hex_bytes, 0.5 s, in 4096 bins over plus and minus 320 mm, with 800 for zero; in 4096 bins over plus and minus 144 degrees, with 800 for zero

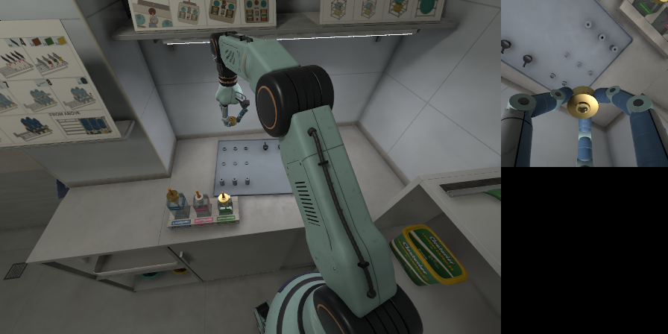R -75 434 613, -2 100 2, -98 -1 -19, 32, tips 0 -25 146, 19 11 146, -21 13 145. Base. Camera 1561, 0 76 65, 100 0 0

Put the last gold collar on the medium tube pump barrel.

A559D46227F48185D2E0F800800800800800800800800800800800800
